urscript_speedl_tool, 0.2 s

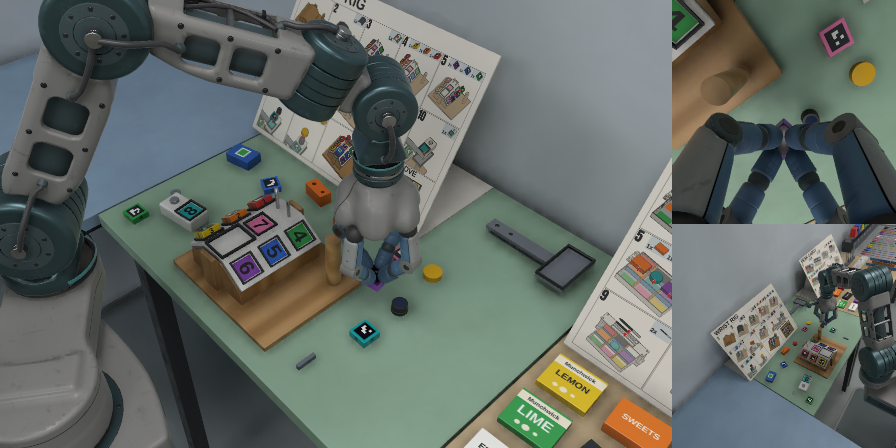R 46 659 638, 1 100 1, 79 0 -61, 11, tips 0 -15 156, 15 0 155, 0 15 156, -16 0 156. Base. Camera 747, -1 67 74, 100 1 0

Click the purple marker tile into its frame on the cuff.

speedl(in_tool([-0.144, -0.117, -0.024, 0.16, 0.06, -1.66]), a=5)
rq_move(255)
set_thumb([0.000, 0.000, 0.000])
set_index([0.000, 0.000, 0.000])
set_middle([0.000, 0.000, 0.000])
set_ring([0.000, 0.000, 0.000])
set_base([0.000, 0.000, 0.00])
